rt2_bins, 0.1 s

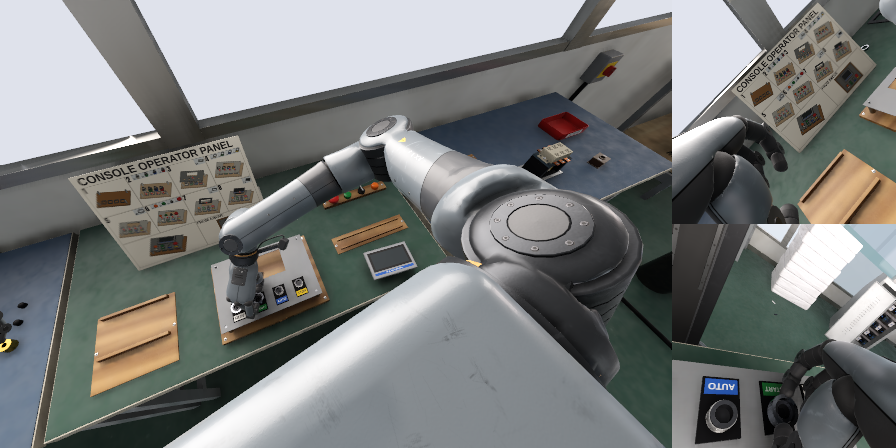R 378 40 57, -1 0 -100, -72 70 1, 12, tips 16 27 107, 26 66 109, 6 44 72, -13 40 64. L 420 392 291, 0 0 -100, -91 42 0, 19, tips 18 -21 108, 26 -70 109, 6 -44 75, -13 -40 67. Base. Head -33 57. Camera 109 -38 714, 45 -29 -84, -54 -84 0

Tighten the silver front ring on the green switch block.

0 128 128 128 127 128 99 255 128 128 128 128 128 128 128 128 127 128 128 127 128 128 128 128 128 128 203 128 128 128 128 128 128 128 128 128 128 128 128 128 128 128 128 128
